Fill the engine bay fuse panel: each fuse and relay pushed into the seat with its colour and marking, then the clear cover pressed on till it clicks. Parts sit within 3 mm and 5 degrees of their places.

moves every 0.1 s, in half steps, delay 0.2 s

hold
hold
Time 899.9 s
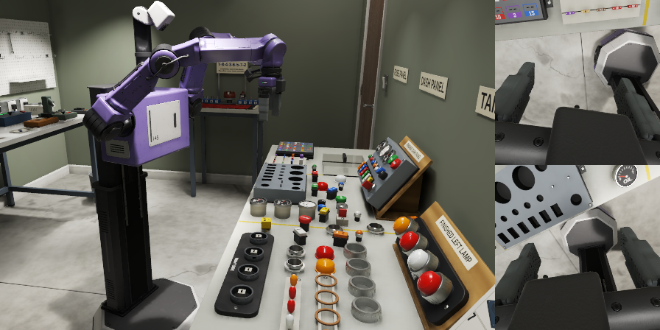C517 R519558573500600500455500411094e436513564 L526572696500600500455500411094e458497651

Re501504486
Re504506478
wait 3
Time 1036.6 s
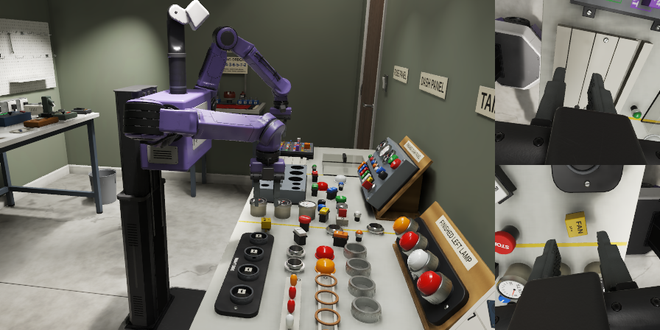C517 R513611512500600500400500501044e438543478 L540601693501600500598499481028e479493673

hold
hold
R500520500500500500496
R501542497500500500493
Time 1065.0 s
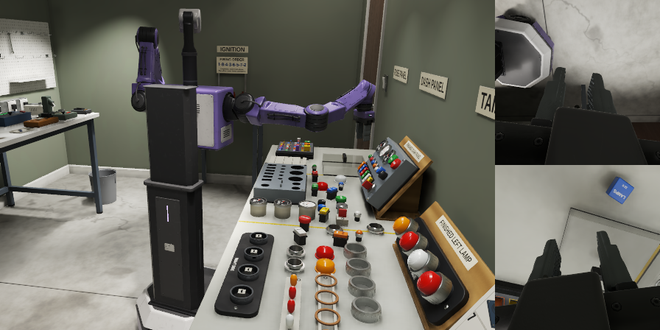C517 R635601680506600502522501402044e568567628 L383601787500600500538500593028e389493723

R557536436502590508500
R541552453500564504500
R526556473499538503500
R511544487
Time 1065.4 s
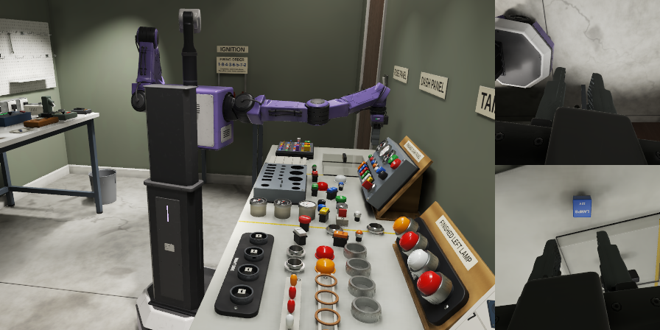C517 R645605669500600500467500406044e570561632 L383601787500600500538500593028e389493723

hold
hold
hold
R500500500
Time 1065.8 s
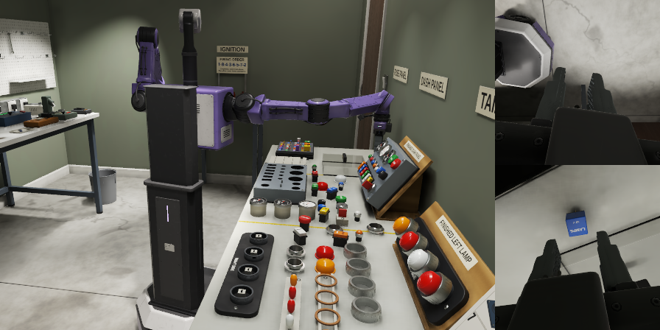C517 R647611667499600500460500409044e570562633 L383601787500600500538500593028e389493723

hold
R500502500502500499496
R500520500
R500540500500502500495
R500562500
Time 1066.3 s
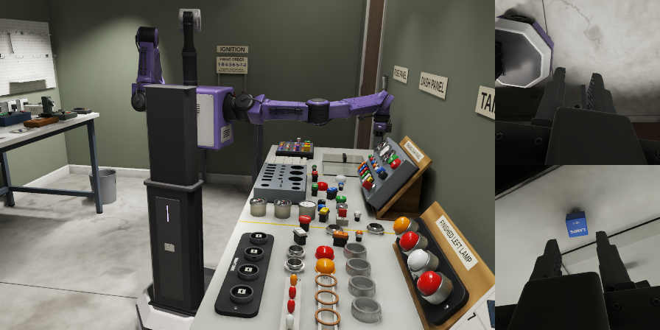C517 R647611667500600500460500408040e570562633 L383601787500600500538500593028e389493723

R503572501
R503570501
R502558499
R500538500
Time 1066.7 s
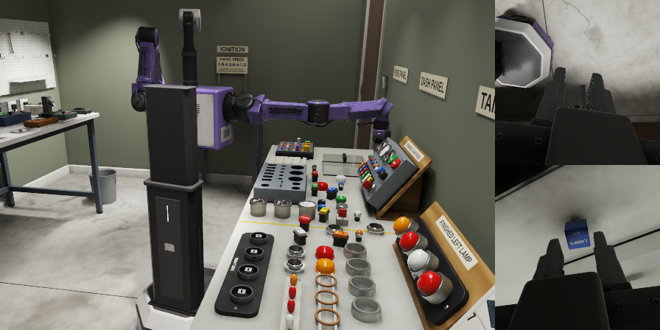C517 R647620667499600500459499409037e570562633 L383601787500600500538500593028e389493723

hold
hold
hold
hold
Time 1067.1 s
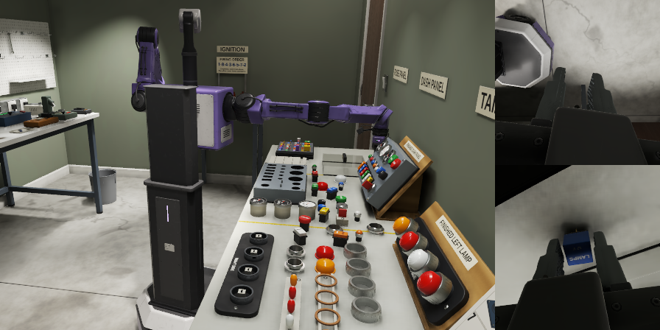C517 R647626667500600500459500409037e571563634 L383601787500600500538500593028e389493723

R500500500502500499463
hold
hold
hold
hold
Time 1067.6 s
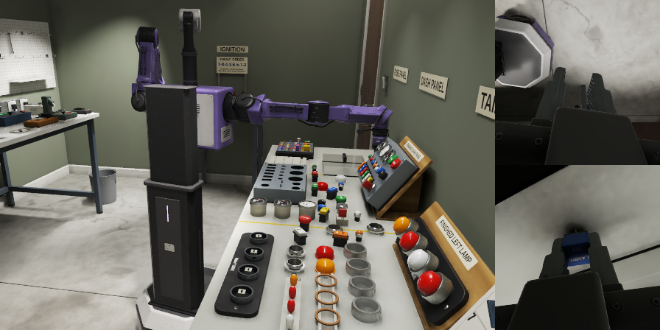C517 R647626667500600500459500409027e571563633 L383601787500600500538500593028e389493723

R500498500
R500494500
R500472500
R496448500
R484420504
R465404507
